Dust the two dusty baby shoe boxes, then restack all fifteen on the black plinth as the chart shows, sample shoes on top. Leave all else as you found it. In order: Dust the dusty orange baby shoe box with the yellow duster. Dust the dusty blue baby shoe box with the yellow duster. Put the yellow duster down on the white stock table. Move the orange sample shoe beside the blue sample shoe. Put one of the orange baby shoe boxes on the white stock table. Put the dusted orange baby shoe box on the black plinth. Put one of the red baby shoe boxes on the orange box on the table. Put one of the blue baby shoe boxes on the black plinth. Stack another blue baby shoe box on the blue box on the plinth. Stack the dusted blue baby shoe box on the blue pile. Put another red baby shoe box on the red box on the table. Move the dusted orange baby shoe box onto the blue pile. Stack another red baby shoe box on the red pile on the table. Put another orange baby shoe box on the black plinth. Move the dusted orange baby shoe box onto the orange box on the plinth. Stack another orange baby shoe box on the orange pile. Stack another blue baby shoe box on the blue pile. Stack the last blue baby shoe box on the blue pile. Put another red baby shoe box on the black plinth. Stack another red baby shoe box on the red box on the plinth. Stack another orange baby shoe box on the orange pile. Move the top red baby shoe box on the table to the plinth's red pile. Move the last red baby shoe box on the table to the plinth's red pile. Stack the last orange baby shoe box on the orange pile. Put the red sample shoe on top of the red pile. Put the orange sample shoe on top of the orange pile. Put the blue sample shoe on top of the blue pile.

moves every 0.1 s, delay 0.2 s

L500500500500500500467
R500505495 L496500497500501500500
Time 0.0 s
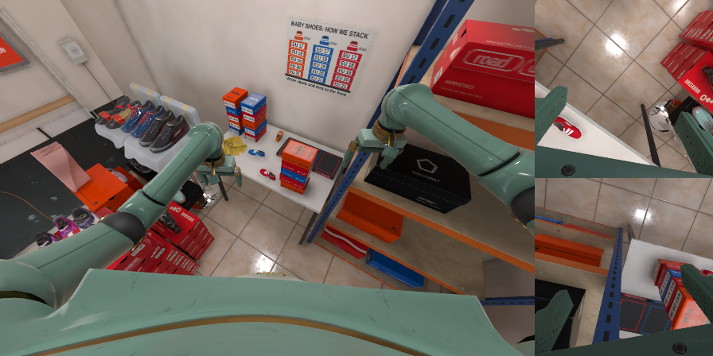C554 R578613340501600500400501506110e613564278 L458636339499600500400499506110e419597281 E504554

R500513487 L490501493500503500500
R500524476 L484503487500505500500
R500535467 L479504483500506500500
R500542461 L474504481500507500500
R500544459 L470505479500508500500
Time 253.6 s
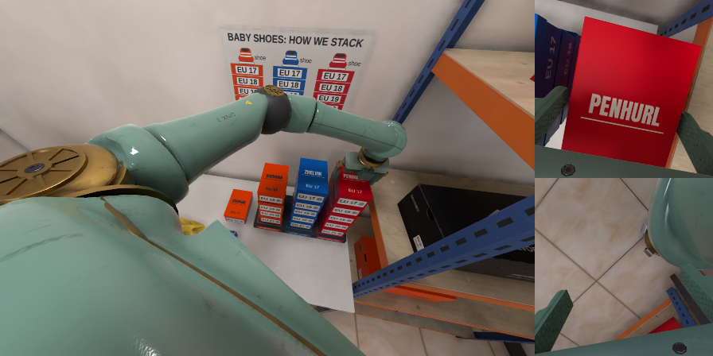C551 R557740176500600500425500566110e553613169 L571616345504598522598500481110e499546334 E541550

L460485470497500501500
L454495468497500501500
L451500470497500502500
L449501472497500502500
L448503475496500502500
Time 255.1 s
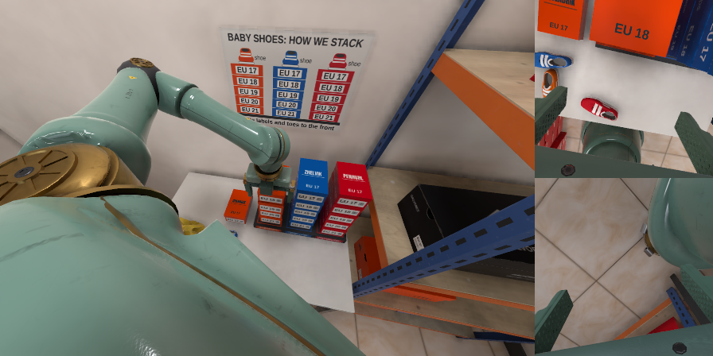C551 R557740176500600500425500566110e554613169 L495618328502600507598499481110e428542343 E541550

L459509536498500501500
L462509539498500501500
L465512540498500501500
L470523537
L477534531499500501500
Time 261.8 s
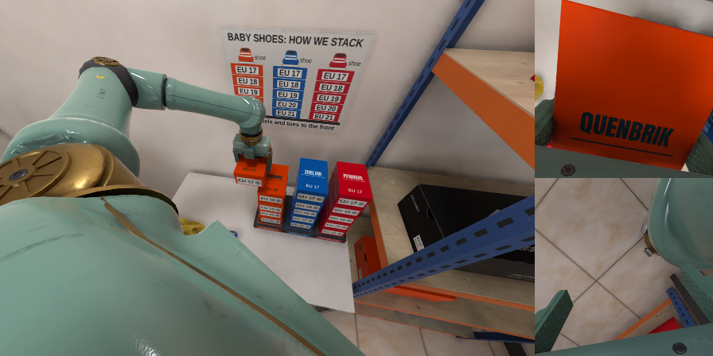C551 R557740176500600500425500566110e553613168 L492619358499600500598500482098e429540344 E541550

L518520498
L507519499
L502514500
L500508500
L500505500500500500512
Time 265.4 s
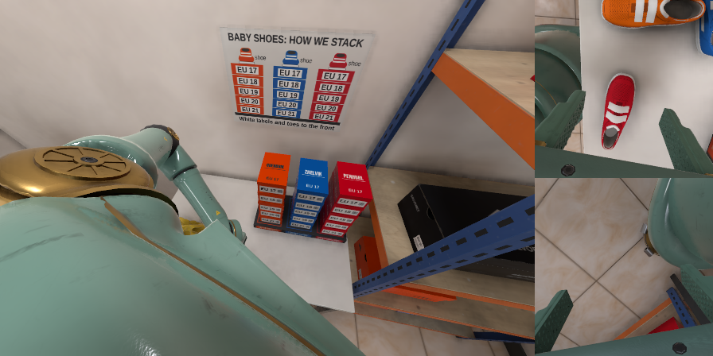C551 R557740176500600500425500566110e554613168 L472671295500600500533500594076e431573336 E541550

hold
L509509497
L518520494501501500500
L525532493e534526494
L526538492500501500500e536527490
L518537495e527523488
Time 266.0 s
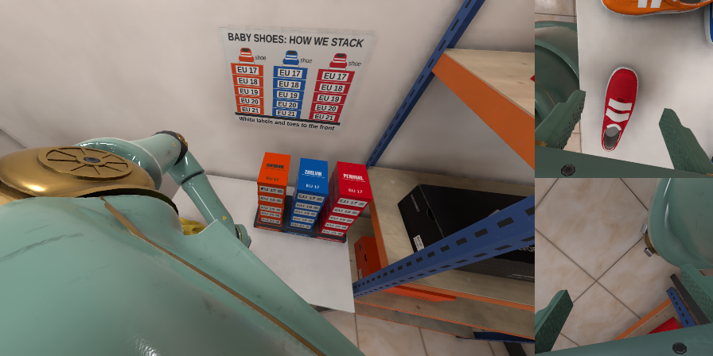C551 R557740176500600500425500566110e554613168 L478679293500600500534500594076e440580335 E541550

L508532498e516518489
L501523500
L500515500
L500509500
L500506499
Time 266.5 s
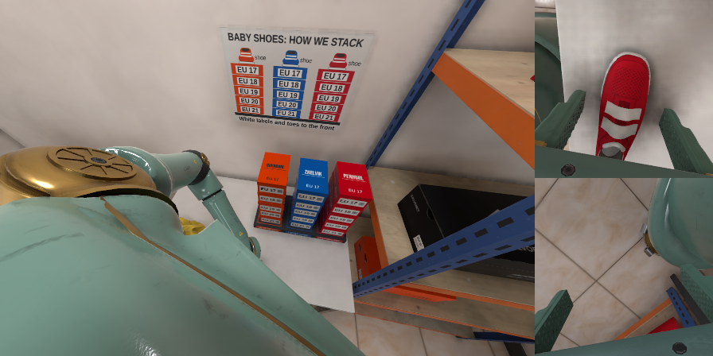C551 R557740176500600500425500566110e554613168 L483694291500600500534500594076e449589330 E541550

hold
L500500500
L500499500500500500491
hold
L500500500500500500491
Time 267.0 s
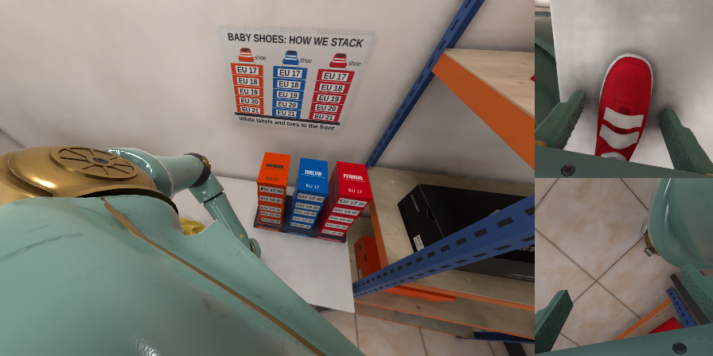C551 R557740176500600500425500566110e554613168 L483696291500600500534500594066e449590329 E541550

L500500500500500500491
L500500500500500500491
L500500500500500500491
L500500500500500500491
L500500500500500500491
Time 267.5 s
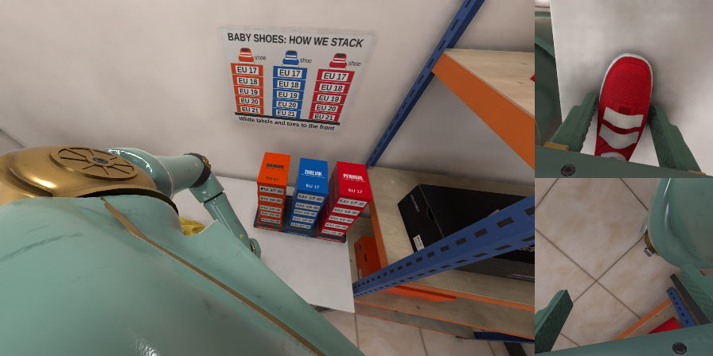C551 R557740176500600500425500566110e554613168 L483696291500600500534500594049e449590329 E541550

hold
hold
L500499500500500499491
L500495500
L499490500500500500500
L499485500
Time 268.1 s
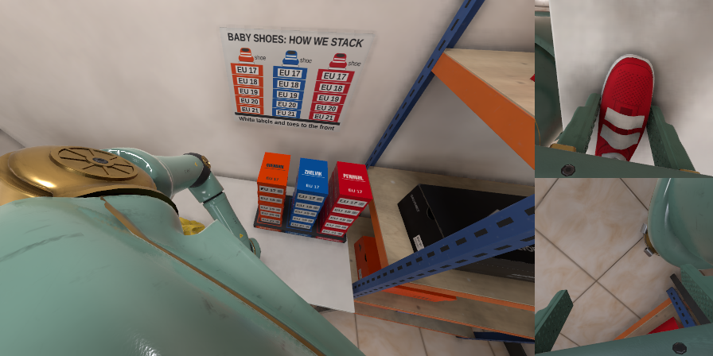C551 R557740176500600500425500566110e554613168 L483695291500600500535500594047e448589329 E541550

L500482500
L500484500
L500488500
L500493500
hold
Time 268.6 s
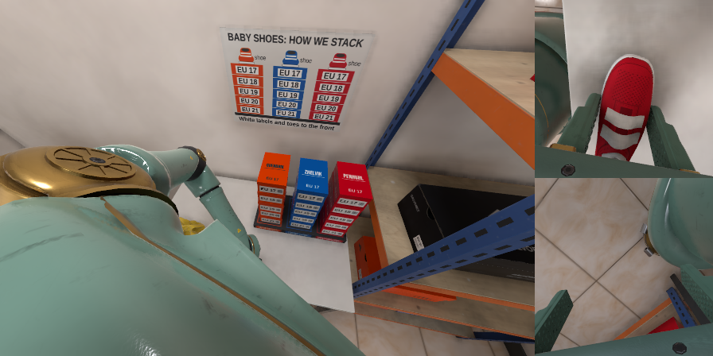C551 R557740176500600500425500566110e554613168 L483687291500600500535500594047e446585332 E541550

hold
hold
L504489502500498500500
L510477506500495500500
L516463510500491500500e501481513
L520454512500488500500e503476515
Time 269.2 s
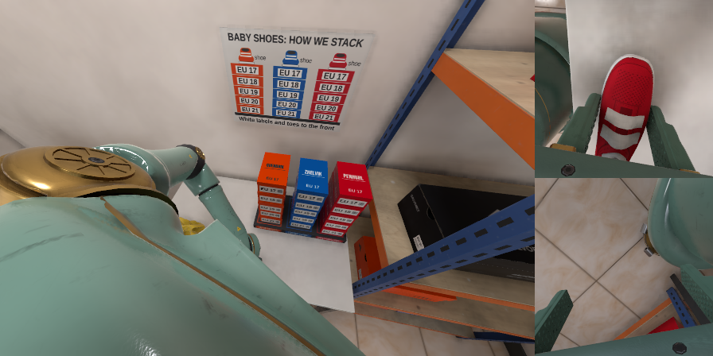C551 R557740176500600500425500566110e554613168 L484683292500600500533500595047e445583334 E541550

L522449513500487501500
L523447514500487501500
L523447514500487501500
L524447514500487500500
L524446514500487500500
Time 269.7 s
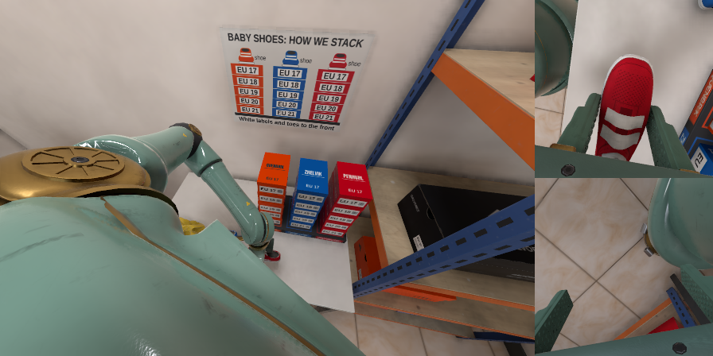C551 R557740176500600500425500566110e554613169 L495658299500600500511500599047e446569341 E541550

L524446514500487501500
L523447514500487501500
L524447514500487501500
L524447515500486501500
L526449515500485500500
